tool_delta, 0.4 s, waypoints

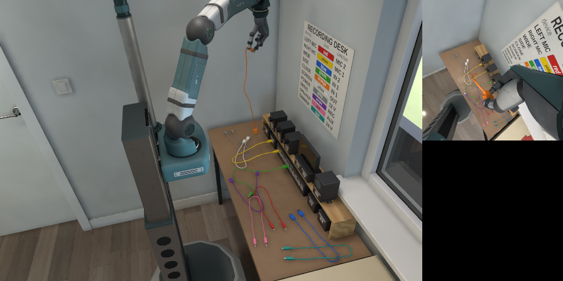R 134 528 1351, -51 80 -31, 69 60 41, 7, tips 15 32 124, 15 62 125, 7 45 62. Base. Camera 1219, -5 60 80, 100 9 0

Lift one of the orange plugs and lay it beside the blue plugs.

R500500500500500500493t501509498i501491497m500500500 B500500500
